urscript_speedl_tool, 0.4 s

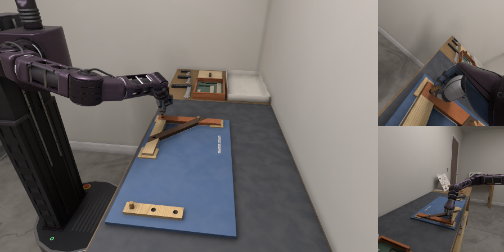R -113 481 912, 0 100 5, 11 -5 99, 5, tips 13 29 105, 21 47 106, 5 47 105, -8 34 52, -18 34 47. Base. Camera 1406, 1 52 85, 100 -1 0

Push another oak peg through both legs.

speedl(in_tool([0.002, 0.001, 0.011, 0.00, 0.00, 0.00]), a=5)
rq_move(255)
set_thumb([-0.002, -0.003, 0.000])
set_index([0.000, 0.000, 0.000])
set_middle([0.000, 0.000, 0.000])
set_ring([0.000, 0.000, 0.000])
set_little([0.000, 0.000, 0.000])
set_base([0.000, 0.000, 0.000])
